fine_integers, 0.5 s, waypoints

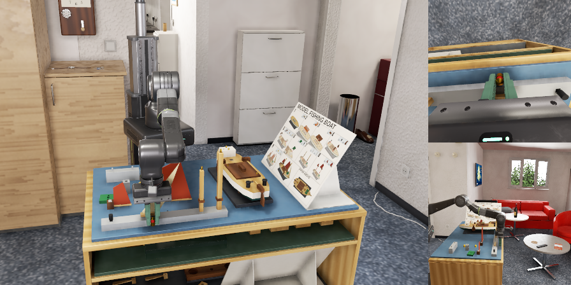R 760 -318 45, 0 0 -100, -25 -97 0, 14. Base. Camera 1787 -701 713, -81 47 -35, 49 87 3
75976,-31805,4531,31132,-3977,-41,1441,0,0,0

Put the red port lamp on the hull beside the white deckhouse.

72940,-30854,15108,31120,-4112,-39,0,12,17,4
